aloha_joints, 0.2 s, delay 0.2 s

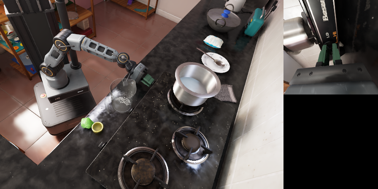R joints -44 25 72 -63 16 -24, 584 437 904, 85 47 -25, -22 -12 -97, 13. Torso joints 127. Base. Camera 1022 30 1577, -46 39 -80, 48 86 14
[-0.763, 0.442, 1.259, -1.103, 0.278, -0.414, 0.14, 0.127, 0.000, 0.000, 0.000]

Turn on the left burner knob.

[-0.761, 0.441, 1.262, -1.108, 0.270, -0.428, 0.11, 0.127, 0.000, 0.000, 0.000]
